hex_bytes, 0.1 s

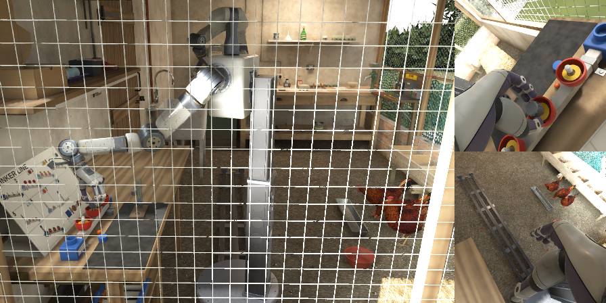R -140 221 2012, -34 92 19, 82 18 55, 96, tips 15 -12 123, 21 106 124, 4 106 125, -13 107 122, -28 104 102. L -519 618 1271, 0 100 0, -92 0 39, 36, tips 15 -22 124, 24 -72 126, 7 -72 126, -10 -40 66, -21 -39 60. Base. Camera 1571, 0 31 95, 100 -1 0

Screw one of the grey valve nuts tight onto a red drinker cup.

800800800800800800000800800800800800800800800800800800800800800800800800800800800800A748027F480080082780080081A800800800800800800800800800800
